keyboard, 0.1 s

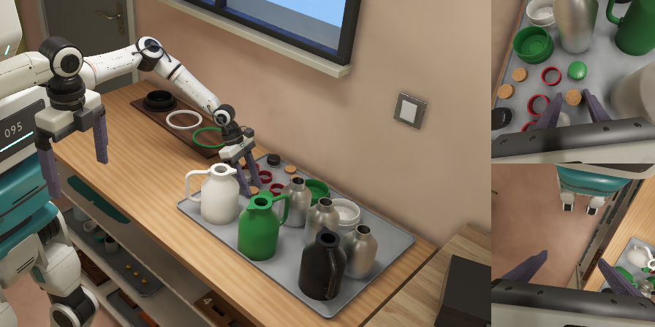R -307 672 887, 0 100 0, 48 0 88, 128. L 79 1079 1389, 40 88 -26, -55 0 -84, 54. Base. Camera 1107, 3 58 82, 100 -5 0

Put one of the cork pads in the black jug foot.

-
